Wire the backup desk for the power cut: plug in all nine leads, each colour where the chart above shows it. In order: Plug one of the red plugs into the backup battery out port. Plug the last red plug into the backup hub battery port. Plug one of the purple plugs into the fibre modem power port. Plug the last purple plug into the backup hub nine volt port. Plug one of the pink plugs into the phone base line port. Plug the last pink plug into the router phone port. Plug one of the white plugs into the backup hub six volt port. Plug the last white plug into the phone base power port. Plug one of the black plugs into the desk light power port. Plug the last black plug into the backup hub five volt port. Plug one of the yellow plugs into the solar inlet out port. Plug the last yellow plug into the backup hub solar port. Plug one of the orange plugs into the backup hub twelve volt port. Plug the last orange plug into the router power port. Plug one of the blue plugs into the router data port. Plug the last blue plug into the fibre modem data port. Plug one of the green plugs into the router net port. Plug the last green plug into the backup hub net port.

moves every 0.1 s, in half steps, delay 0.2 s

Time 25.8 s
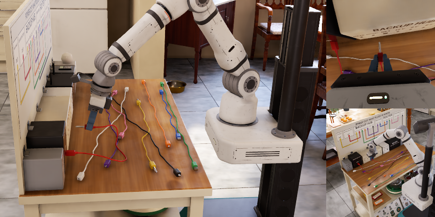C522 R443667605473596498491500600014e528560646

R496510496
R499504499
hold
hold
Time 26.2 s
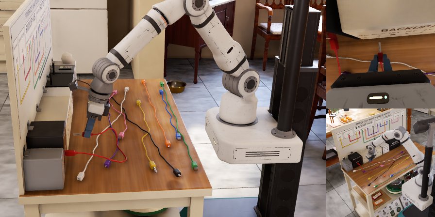C522 R442671603472596496486500599014e525562644

R493498501
R486498499501500499500
R480500499
R479500497
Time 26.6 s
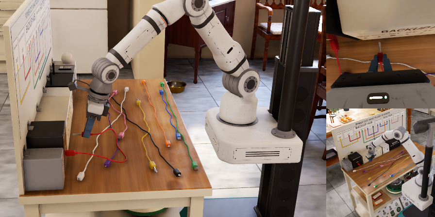C522 R441671603472596496487500599014e525563644

R479500497
R478500496
R476500497
R475498496
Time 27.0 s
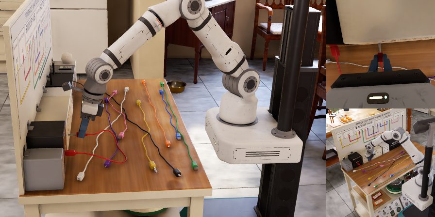C522 R437671602473596497486500599014e522565643

R470498497
R470500497
R468500497
R468500497
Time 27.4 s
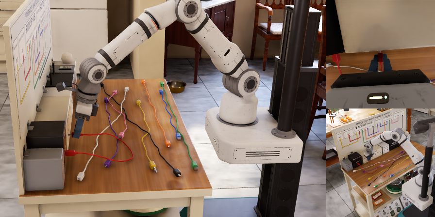C522 R433671602475597497486499599014e519568642

R476498497
R485498498
R492498500
R499498501
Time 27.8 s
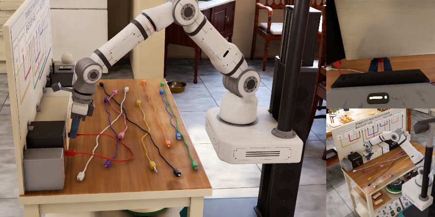C522 R430671601475597497486500599014e517570641

R503498500
R506498500
hold
hold
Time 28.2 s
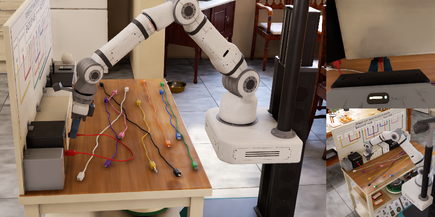C522 R430671601474596497486500599014e518569642

R506498500499500501510
R506498500499500501508
hold
R506498500501500501500
R501496501
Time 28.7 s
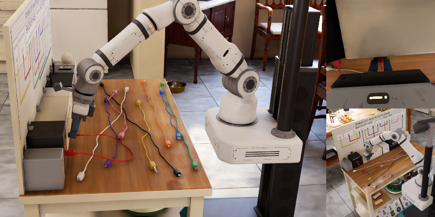C522 R430671601473596496487500599015e518569642

R504484502
R508472503
R508470506500504500500
R505476514500510500500
